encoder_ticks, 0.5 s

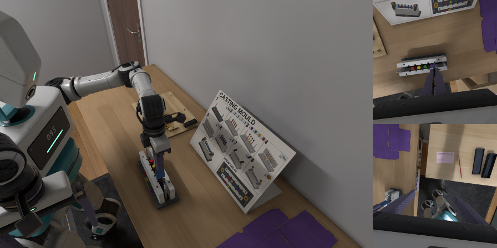R joints 144 62 -102 110 -52 115 -71, 320 -300 313, 0 0 -100, -82 -57 0, 128. L joints 103 10 -85 77 -79 100 -81, 476 10 177, 0 0 -100, 50 -86 0, 5. Torso joints 331. Base. Camera 599 -490 822, -4 74 -67, 100 6 0
3687,2753,893,3295,1453,3356,1237,128,3224,2163,1084,2924,1151,3190,1123,5,331,0,0,2048

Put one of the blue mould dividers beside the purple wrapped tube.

3687,2752,893,3295,1453,3356,1237,128,3204,2175,1076,2944,1138,3168,1122,0,331,0,0,2048
